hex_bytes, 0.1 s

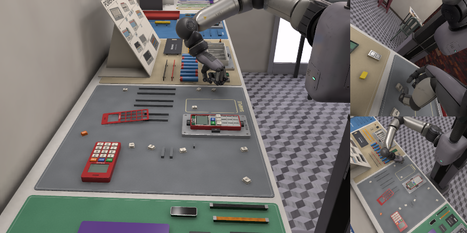R 124 452 981, 0 100 0, 85 0 -53, 5, tips 14 27 90, 15 53 92, 5 36 62, -8 34 55. Base. Camera 473, 0 50 87, 100 1 0

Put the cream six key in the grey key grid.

816804849800800800EFE800800800800800800800800800800800800800800800
